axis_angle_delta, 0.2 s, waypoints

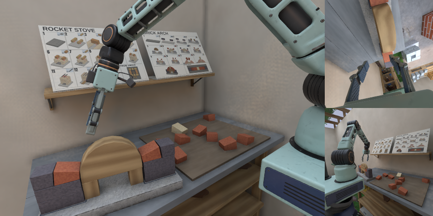R 495 443 1033, 5 40 -92, -98 18 3, 74. Base. Camera -68 524 1222, 81 -51 -27, -54 -84 -5

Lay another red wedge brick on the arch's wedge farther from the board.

position: 1.6 -5.6 0.0; rotation: -0.85 0.40 0.34 3.0
base: 0.0 0.0 0.0
